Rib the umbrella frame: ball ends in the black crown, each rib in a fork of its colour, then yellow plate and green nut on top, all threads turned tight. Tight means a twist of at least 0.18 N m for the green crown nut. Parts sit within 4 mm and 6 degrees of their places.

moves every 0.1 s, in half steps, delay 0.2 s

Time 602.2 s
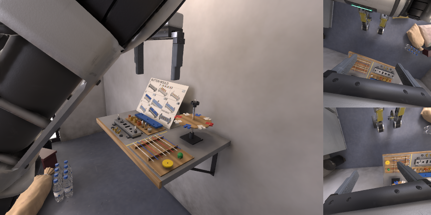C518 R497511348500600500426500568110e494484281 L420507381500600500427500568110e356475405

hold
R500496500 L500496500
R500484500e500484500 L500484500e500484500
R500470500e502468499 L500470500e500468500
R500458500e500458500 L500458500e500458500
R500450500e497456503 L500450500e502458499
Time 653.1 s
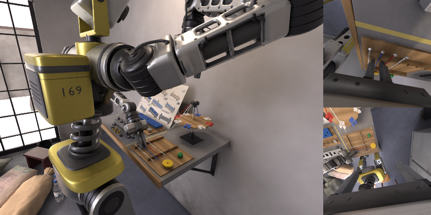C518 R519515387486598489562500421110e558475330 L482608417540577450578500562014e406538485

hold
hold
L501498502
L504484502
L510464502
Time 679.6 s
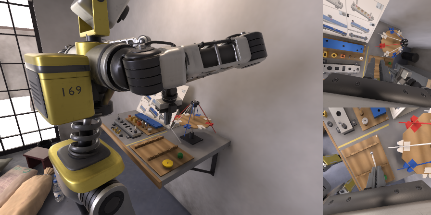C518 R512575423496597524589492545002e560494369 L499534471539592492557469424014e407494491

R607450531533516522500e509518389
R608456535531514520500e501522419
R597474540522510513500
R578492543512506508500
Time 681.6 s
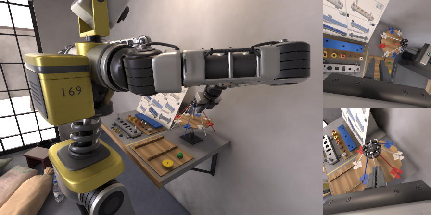C518 R549567439483580558596500528002e566501339 L499534471539592492557469424014e407494490

R500506503507500502500
hold
hold
R500500500500500500500
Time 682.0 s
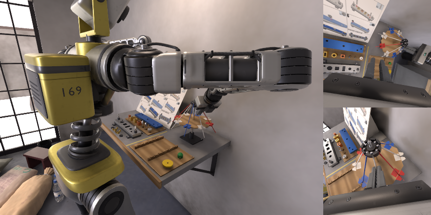C518 R549569440482575564596500527002e566504337 L499534471539592492557469424014e407494490

hold
R500500500500500500512
hold
hold
hold
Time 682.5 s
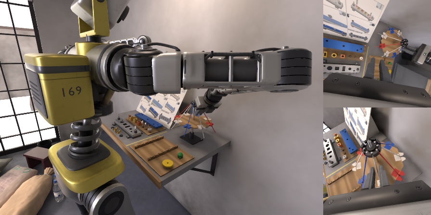C518 R549569440482575564596500528014e566504337 L499534471539592492557469424014e407494490

R499498498
R499492487
R499488469
R485490441496498498500
R467498417490496495500
R448514410479492489500e490484450
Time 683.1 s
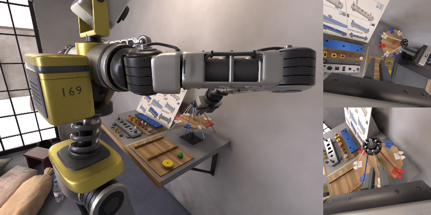C518 R549568437482575564596500527014e566504333 L499534471539592492557469424014e407494490

R435528411469488482540
R429540416462486481540
R429546419459486480528
R429552422459484480500e510492560
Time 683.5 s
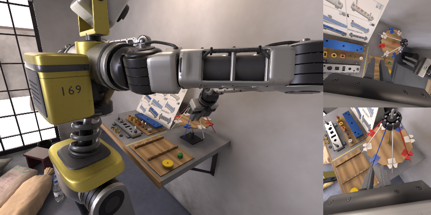C518 R538570418485584551594496533034e564502323 L499534471539592492557469424014e407493491

R430556426460484482500e512494580
R432562432460484485500
R436568439463484488500
R449570451472488493500
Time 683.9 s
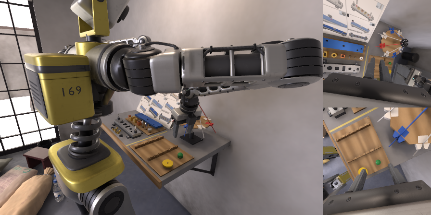C518 R523581401494597523589495545062e566501335 L498534471539592492557469424014e407494490

R464568465483494496500
R479552479493498498500e494552524
R491532492e499540498
R499516498500500500500
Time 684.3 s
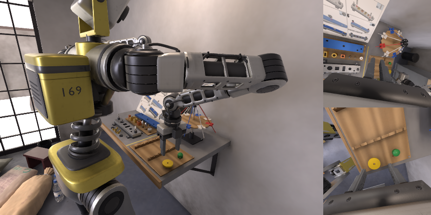C518 R512596390500600501585499553062e566509354 L499534471539592492557469424014e407494490

hold
hold
hold
hold
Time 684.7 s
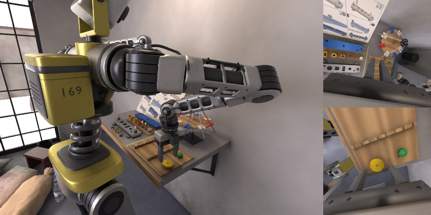C518 R510601389500600500585500553062e565515354 L499534471539592492557469424014e407494490

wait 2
R500518500
R498534501
R498534501
R500526500e496526495
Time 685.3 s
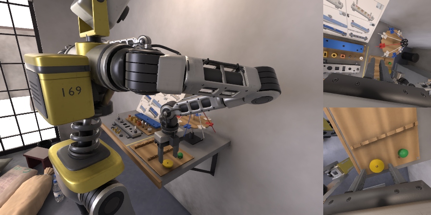C518 R510603389500600500584500553062e565516354 L498534471539592492557469424014e407494490

R499516498e498524489
R500506500500500500474e498518489
hold
hold
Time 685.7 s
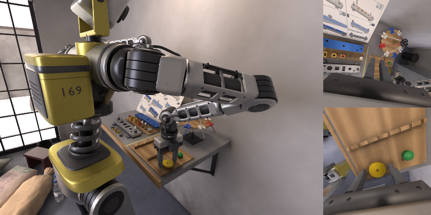C518 R510608389500600500584500554062e564521354 L499534471539592492557469424014e407494490

hold
R500496500
R500482500
R503464503500498500500
R524438519500488500500
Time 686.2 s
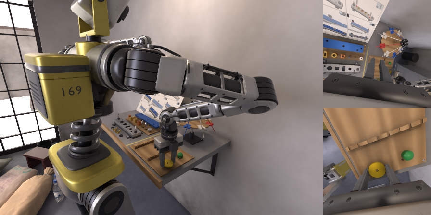C518 R510608389500600500584500554045e564522353 L499534471539592492557469424014e407494490

R547418536500476500500
R555412545498454501500
R555418550500434500500
R552424556500424500500
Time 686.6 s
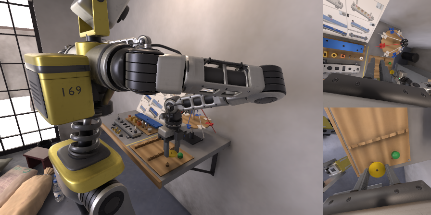C518 R515595393500600500579500561045e566512350 L499534471539592492557469424014e407494490

R550428557499422498500
R548430561499420498500e493454517
R544432565500420500500e493460519
R542434569500420500500e493472525
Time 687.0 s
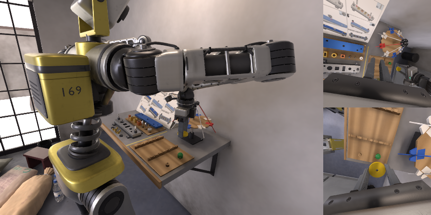C518 R527578405500600500537500593045e566499349 L499534471539592492557469424014e407494490

R541436571500420500500e489478536
R538438573500420500500
R536440577502420499500
R533444583502422499500
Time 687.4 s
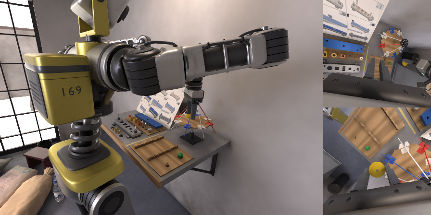C518 R537563419500600500478500598045e564492355 L499534471539592492557469424014e407494490

R528448587500428500500
R523464589500446500500
R517484583502466499500
R509506556500484497500
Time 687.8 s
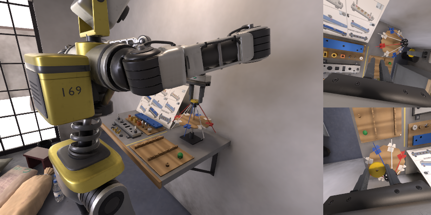C518 R544550437499600500429499570045e560490367 L499534471539592492557469424014e407494490

R504520526
R502516506
R503506500
hold
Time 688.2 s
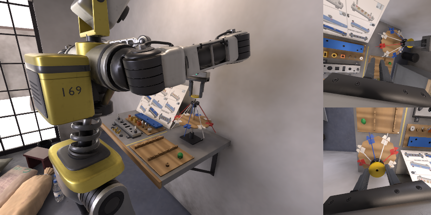C518 R546550450500600499418500558045e555492379 L498534471539592492557469424014e407494490

hold
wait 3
R499502498
R499506498
R499510498
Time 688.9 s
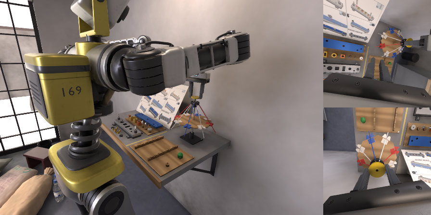C518 R546551450500600500419500558045e555492379 L499534471539592492557469424014e407494490

R500512500
R500516500
R500518500501498502500
R500514500
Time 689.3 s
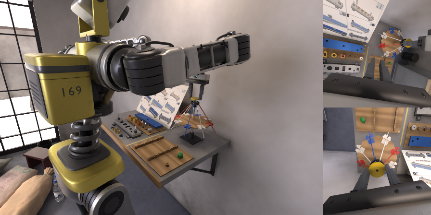C518 R546553450500600500419500558045e555493379 L499534471539592492557469424014e407494490

R500510500500500500500
R500506500
R500504500
hold
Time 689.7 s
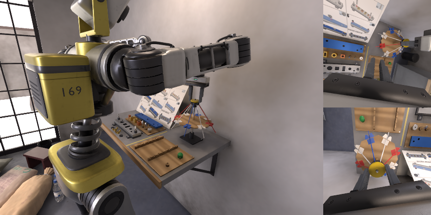C518 R546556450500600500418500557045e556495378 L499534471539592492557469424014e407494490

hold
R500500500500500500513
hold
hold
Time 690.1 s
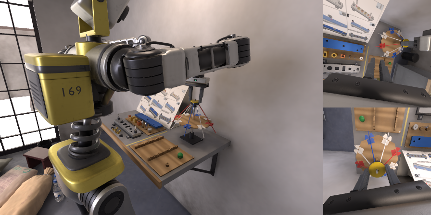C518 R546556450500600500418500558045e556495379 L499534471539592492557469424014e407494490

hold
R500498500
R499482498e497484500
R496464493
R485452468
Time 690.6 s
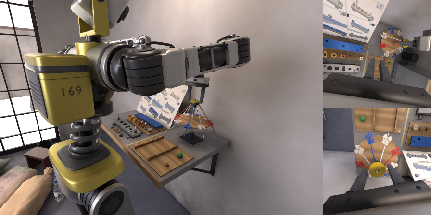C518 R546556450500600500418500558058e556495379 L499534471539592492557469424014e407494490

R474458440500498500500
R465504421500496500500
R460554412500494500484
R460586412498492501500
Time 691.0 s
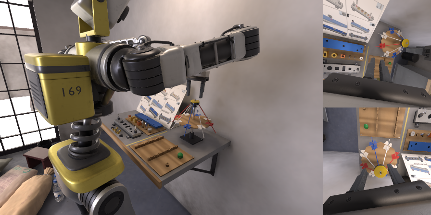C518 R542548441500600501418500557058e558489372 L499534471539592492557469424014e407494490

R463596418498492501500e522532452
R465600424498492501500
R466602428500492500500
R469608434500492500500
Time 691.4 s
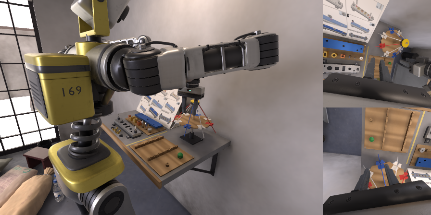C518 R533566422500600500415500552042e563495360 L499534471539592492557469424014e407494490

R471608440500492500500
R479600452
R485588465500498500500e498544501
R491564481e497530508
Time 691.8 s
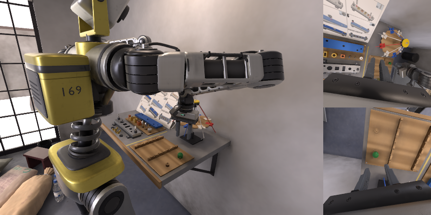C518 R527590408500600500412500547042e566506354 L499534471539592492557469424014e407494490

R496538493
R500518497
hold
hold
